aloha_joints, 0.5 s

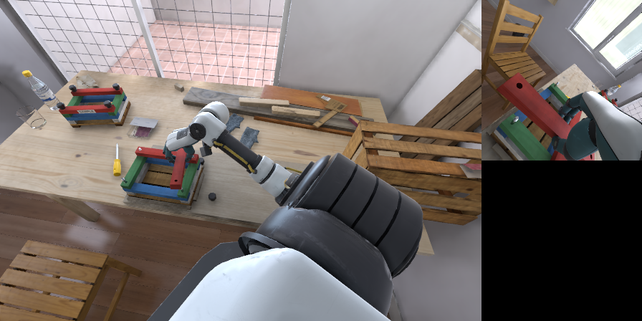R joints 7 28 111 53 -75 -31, 469 -262 209, 13 7 -99, 72 68 15, 26, tips 14 28 124, 23 69 125, 5 69 125, -10 43 56, -22 42 50. Torso joints 450. Base. Head -51 54. Camera 38 -62 793, 37 -45 -81, -77 -64 0
[0.118, 0.488, 1.933, 0.917, -1.305, -0.548, 0.27, 0.014, 0.028, 0.124, 0.023, 0.069, 0.125, 0.005, 0.069, 0.125, -0.010, 0.043, 0.056, -0.022, 0.042, 0.050, 0.450, 0.000, 0.000, 0.000, -0.882, 0.939]

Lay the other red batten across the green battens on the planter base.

[0.336, 0.343, 1.696, 1.064, -1.585, -1.165, 0.11, 0.018, 0.063, 0.109, 0.021, 0.050, 0.119, 0.005, 0.051, 0.118, -0.011, 0.042, 0.056, -0.021, 0.041, 0.051, 0.450, 0.000, 0.000, 0.000, -0.882, 0.939]
